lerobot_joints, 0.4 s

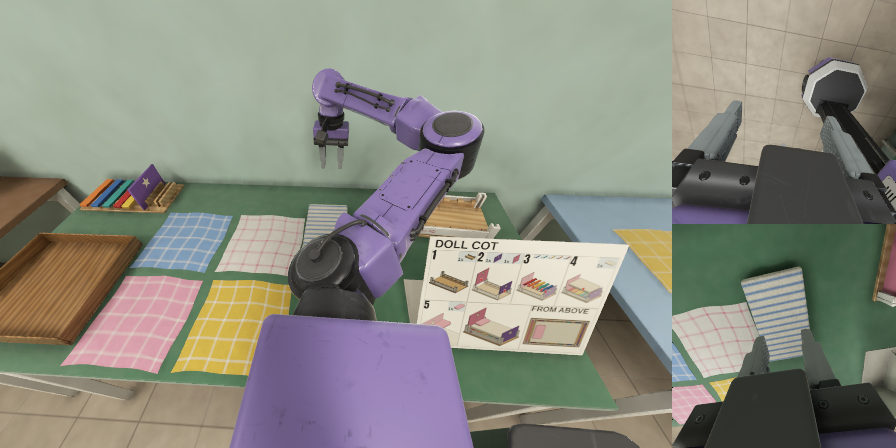R joints 68 137 103 91 -41 -106 79, 113 -719 252, 0 0 -100, -100 0 0, 40. L joints 92 113 120 124 -1 -159 85, 269 471 352, 0 0 -100, 0 -100 0, 94. Torso joints 754. Base. Head -86 48. Camera 55 -79 689, 5 -67 -74, -100 -7 0
{"right_j1.pos": 68.3, "right_j2.pos": 137.1, "right_j3.pos": 103.0, "right_j4.pos": 91.2, "right_j5.pos": -40.6, "right_j6.pos": -106.1, "right_j7.pos": 79.0, "right_grip.pos": 42, "left_j1.pos": 92.3, "left_j2.pos": 113.2, "left_j3.pos": 120.3, "left_j4.pos": 124.4, "left_j5.pos": -1.2, "left_j6.pos": -159.2, "left_j7.pos": 85.4, "left_grip.pos": 100, "t1.pos": 754.2, "forward.pos": 0.0, "left.pos": 0.0, "turn_left.pos": 0.0, "pan.pos": -86.0, "tilt.pos": 48.0}

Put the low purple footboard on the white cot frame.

{"right_j1.pos": 68.2, "right_j2.pos": 137.0, "right_j3.pos": 103.0, "right_j4.pos": 91.3, "right_j5.pos": -40.6, "right_j6.pos": -106.1, "right_j7.pos": 79.2, "right_grip.pos": 42, "left_j1.pos": 92.2, "left_j2.pos": 113.1, "left_j3.pos": 120.3, "left_j4.pos": 124.3, "left_j5.pos": -1.3, "left_j6.pos": -159.2, "left_j7.pos": 85.4, "left_grip.pos": 100, "t1.pos": 754.2, "forward.pos": 76.6, "left.pos": 0.0, "turn_left.pos": 0.1, "pan.pos": -86.0, "tilt.pos": 48.0}
